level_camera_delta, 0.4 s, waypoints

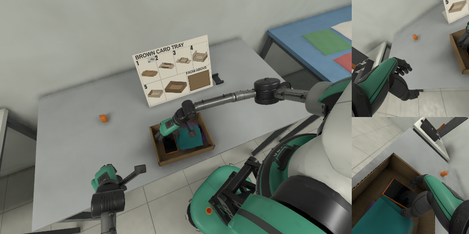R -64 767 335, -1 100 0, -96 -1 -28, 73, tips 15 2 124, 24 90 125, 6 90 125, -10 40 66, -21 39 60. L -234 620 110, 1 100 0, 69 -1 -73, 60, tips 15 -9 124, 21 -84 125, 4 -84 125, -13 -85 122, -28 -87 109. Base. Camera 1601, -3 86 51, 100 4 0

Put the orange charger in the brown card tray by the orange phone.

R501488500500500500499t500500500i500500500m500499500r500500500l500500500 L500500500500500500501t500500500i500499500m500500500r500499500l500500500 B500500500
